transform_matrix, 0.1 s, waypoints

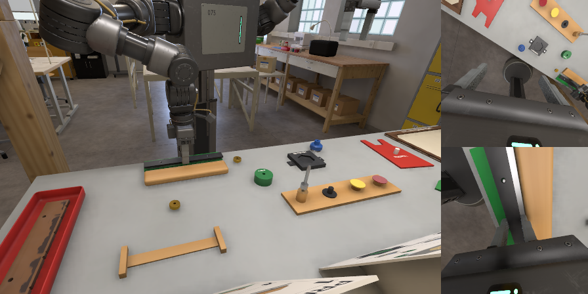R 373 -321 34, 0 0 -100, 95 -32 0, 27. L 546 185 385, 0 0 -100, 0 -100 0, 110. Camera 930 -590 414, -70 52 -49, 58 81 3
right matrix: 0.318 0.948 0.003 0.373 0.948 -0.318 -0.001 -0.321 0.001 0.003 -1.000 0.034; gripper: 0.027
left matrix: 1.000 0.000 -0.001 0.546 0.000 -1.000 0.000 0.185 -0.001 0.000 -1.000 0.385; gripper: 0.110

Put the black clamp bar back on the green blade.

right matrix: 0.324 0.946 0.003 0.372 0.946 -0.324 0.002 -0.322 0.003 0.002 -1.000 0.028; gripper: 0.000
left matrix: 1.000 0.016 -0.001 0.545 0.016 -1.000 0.000 0.184 -0.001 0.000 -1.000 0.385
